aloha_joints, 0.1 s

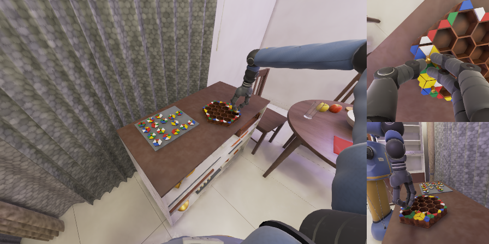R joints 112 52 -128 79 -70 19 38, 846 -561 91, 2 5 -100, 19 98 6, 2, tips 0 -13 175, 15 14 178, -15 9 176. Torso joints 660. Base. Head -10 42. Camera 139 -22 662, 73 -13 -67, -17 -98 0
[1.955, 0.902, -2.231, 1.384, -1.221, 0.327, 0.656, 0.01, 0.000, -0.013, 0.175, 0.015, 0.014, 0.178, -0.015, 0.009, 0.176, 0.660, 0.000, 0.000, 0.000, -0.175, 0.734]

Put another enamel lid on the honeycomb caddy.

[1.938, 0.892, -2.232, 1.367, -1.216, 0.335, 0.642, 0.00, 0.000, -0.009, 0.174, 0.015, 0.008, 0.175, -0.015, 0.009, 0.176, 0.660, 0.000, 0.000, 0.000, -0.174, 0.734]
